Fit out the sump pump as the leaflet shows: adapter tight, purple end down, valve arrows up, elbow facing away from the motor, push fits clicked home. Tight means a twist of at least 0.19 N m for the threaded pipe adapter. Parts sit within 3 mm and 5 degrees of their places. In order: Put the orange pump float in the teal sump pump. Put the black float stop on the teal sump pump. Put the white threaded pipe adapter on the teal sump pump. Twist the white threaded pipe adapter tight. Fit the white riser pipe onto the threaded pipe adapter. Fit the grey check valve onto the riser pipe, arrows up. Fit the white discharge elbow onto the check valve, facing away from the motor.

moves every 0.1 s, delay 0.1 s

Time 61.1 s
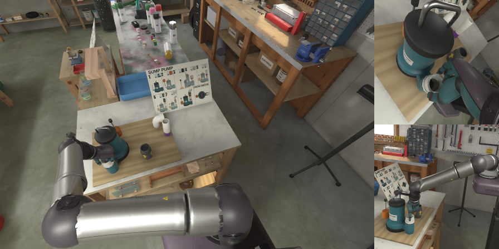C553 R398698349481598490570521568030t515515624i514577625m506543567r491540560l479539554e438604268

R502500499499507501500
R502500498499520501500
R502500498499538501500m500501498r499501499l500501499
R502500497499555501500
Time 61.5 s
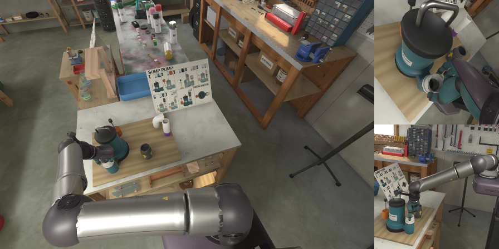C553 R398698349480598491575521563030t515515625i516577625m506543565r491541558l479540552e438605269

R501500496499567501500
R501500496499572501500t502525495m500501499r500501499l500501499
R500500496499574502500
R499500496499574502500
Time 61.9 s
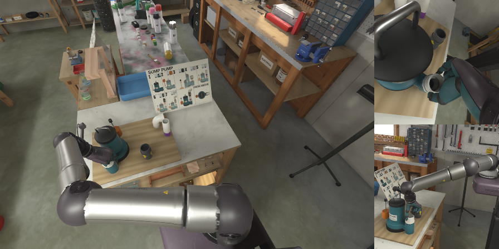C553 R399698349479598506598521501031t515516624i516578625m506545563r490542557l478541551e437611280

R498500497499575502500
R498500497499575502500
R497500498500575502500
R497500499500575502500
